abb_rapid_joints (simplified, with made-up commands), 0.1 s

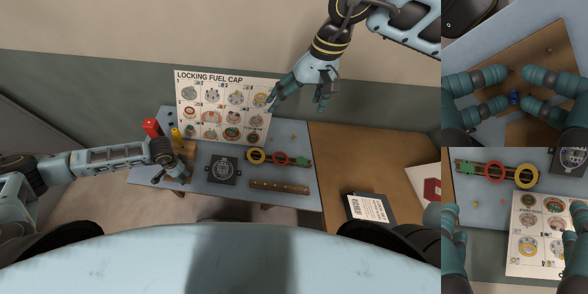R joints 112 54 -95 111 -73 98 147, 428 -204 337, 0 0 -100, 0 100 0, 112, tips 19 -66 131, 19 66 131, -19 66 131, -19 -66 131. L joints 51 54 -89 118 -125 74 121, 342 179 8, 0 0 -100, 62 79 0, 11, tips 19 13 110, 19 -14 109, -19 -14 109, -19 14 109. Torso joints 752. Base. Head 0 60. Camera 120 0 635, 50 0 -87, 0 -100 0
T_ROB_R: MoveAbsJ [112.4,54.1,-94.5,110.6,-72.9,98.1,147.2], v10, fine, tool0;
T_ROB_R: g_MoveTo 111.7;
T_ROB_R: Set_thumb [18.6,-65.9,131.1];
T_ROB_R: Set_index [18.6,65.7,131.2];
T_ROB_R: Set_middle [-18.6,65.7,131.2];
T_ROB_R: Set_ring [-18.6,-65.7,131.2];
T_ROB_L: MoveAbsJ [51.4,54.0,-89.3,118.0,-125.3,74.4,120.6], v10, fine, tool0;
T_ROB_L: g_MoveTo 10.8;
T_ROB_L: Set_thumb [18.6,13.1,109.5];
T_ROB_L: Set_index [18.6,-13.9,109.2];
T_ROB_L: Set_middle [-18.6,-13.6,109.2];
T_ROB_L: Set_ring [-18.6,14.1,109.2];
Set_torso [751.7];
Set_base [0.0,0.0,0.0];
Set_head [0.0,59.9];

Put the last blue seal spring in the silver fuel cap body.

T_ROB_R: Set_thumb [18.6,-65.8,131.2];
T_ROB_L: g_MoveTo 2.8;
T_ROB_L: Set_thumb [18.6,8.2,109.5];
T_ROB_L: Set_index [18.6,-8.9,109.2];
T_ROB_L: Set_middle [-18.6,-8.6,109.2];
T_ROB_L: Set_ring [-18.6,9.1,109.1];
Set_base [0.1,0.1,0.0];
